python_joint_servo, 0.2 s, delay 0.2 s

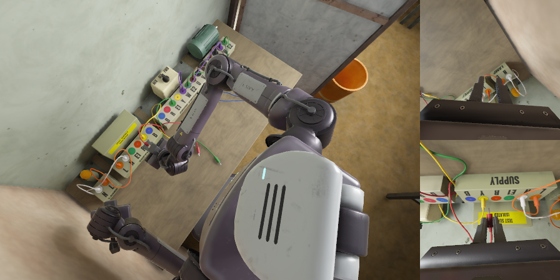R joints 66 14 -121 94 -18 -75 134, 480 0 957, 79 -2 -61, -2 100 -5, 12. L joints -17 1 2 129 9 -100 -54, 386 249 1050, 21 0 -98, 68 71 15, 24. Torso joints 928. Base. Camera 173 60 1939, 11 -23 -97, -80 -59 5
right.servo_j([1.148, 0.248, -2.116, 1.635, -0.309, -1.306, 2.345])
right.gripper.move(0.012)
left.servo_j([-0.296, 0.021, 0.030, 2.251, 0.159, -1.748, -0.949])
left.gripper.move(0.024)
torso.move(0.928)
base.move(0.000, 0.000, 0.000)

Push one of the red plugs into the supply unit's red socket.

right.servo_j([1.149, 0.051, -2.291, 1.312, -0.148, -1.194, 2.425])
right.gripper.move(0.000)
left.servo_j([-0.297, 0.020, 0.030, 2.254, 0.159, -1.750, -0.950])
